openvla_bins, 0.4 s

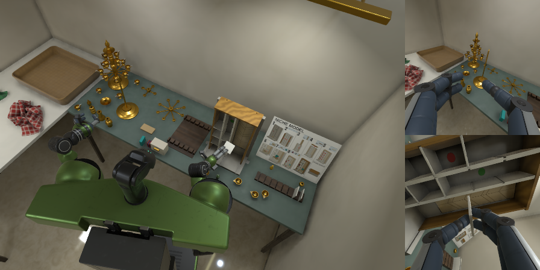R 124 85 1432, 71 -56 43, 15 -47 -87, 0, tips 0 -11 144, 12 5 146, -12 6 145. L -580 -92 1291, -14 -58 80, 99 -7 13, 34, tips 0 26 145, 12 -25 147, -12 -25 146. Base. Camera 2276, 6 -56 -83

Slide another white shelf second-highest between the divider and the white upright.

115 102 136 124 142 114 0 128 128 128 128 128 128 128 128 128 128 128 128 128 128 128 68 128 128 128 128 128 128 128 128 128 128 128 128
